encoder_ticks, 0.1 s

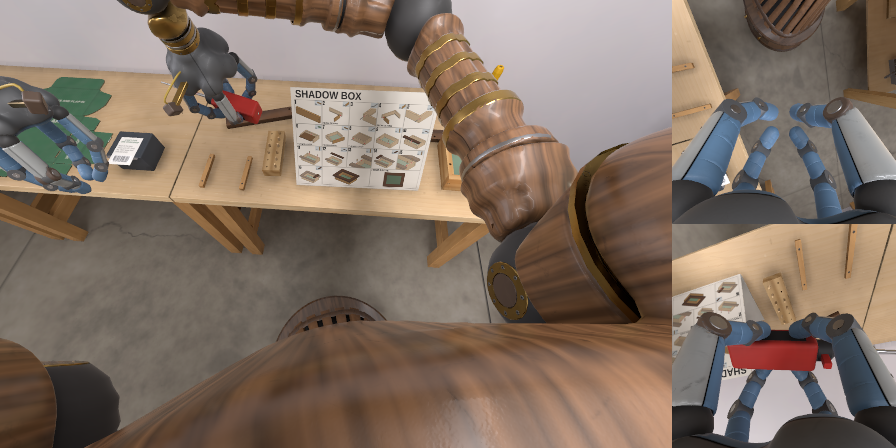R joints 10 89 -78 99 74 -108 74, 661 95 313, 27 -12 -96, 95 20 24, 49, tips 0 -37 177, 30 -8 175, -8 32 174, -36 3 177. L joints 74 110 -90 115 123 -92 52, 497 384 339, -30 -9 -95, -92 -22 32, 28, tips 0 24 178, 24 0 179, 0 -24 179, -24 0 178. Torso joints 324. Base. Camera 96 -12 746, 40 -11 -91, -26 -97 0
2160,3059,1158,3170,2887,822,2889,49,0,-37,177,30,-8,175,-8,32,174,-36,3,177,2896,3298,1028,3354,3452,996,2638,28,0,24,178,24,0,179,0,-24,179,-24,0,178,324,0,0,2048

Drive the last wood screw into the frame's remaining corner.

2189,3103,1142,3206,2994,859,3014,34,1,-8,161,-9,2,148,-2,-6,149,8,-7,149,2888,3307,1023,3346,3467,1000,2679,29,0,23,178,23,0,179,0,-24,179,-24,0,178,321,0,0,2048
